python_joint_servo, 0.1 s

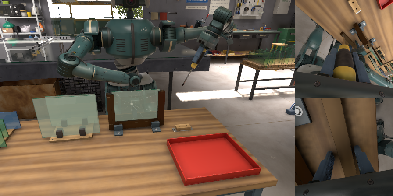R joints 76 17 -111 113 -114 73 13, 299 -18 772, 1 0 -100, -100 1 -1, 42. L joints 119 74 -101 112 125 -92 -101, 362 275 1082, -9 -39 -91, 62 -74 25, 29. Torso joints 378. Base. Camera 1179 -109 1279, -90 16 -41, 18 98 1
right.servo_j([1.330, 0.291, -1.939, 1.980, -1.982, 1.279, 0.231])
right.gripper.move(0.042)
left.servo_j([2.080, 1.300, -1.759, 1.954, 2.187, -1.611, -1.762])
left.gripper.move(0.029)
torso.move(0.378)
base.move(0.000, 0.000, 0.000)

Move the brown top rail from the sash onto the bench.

right.servo_j([1.328, 0.293, -1.940, 1.991, -1.979, 1.279, 0.237])
right.gripper.move(0.044)
left.servo_j([2.082, 1.300, -1.759, 1.954, 2.188, -1.612, -1.762])
left.gripper.move(0.001)
